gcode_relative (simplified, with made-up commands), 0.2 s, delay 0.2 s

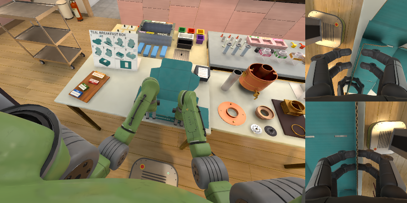R 435 -84 825, -3 -1 -100, -100 0 3, 0, tips 19 -6 129, 18 7 132, -18 7 131, -18 -7 130. L 421 96 892, -1 0 -100, 98 20 -1, 20, tips 18 18 131, 18 -18 131, -18 -18 131, -18 18 131. Base. Camera 99 15 1554, 52 11 -85, 21 -98 0

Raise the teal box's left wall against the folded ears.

T2 G91 G1 X1.4 Y-3.5 Z-13.7 A0.0 B-0.1 C-1.2 S20.1
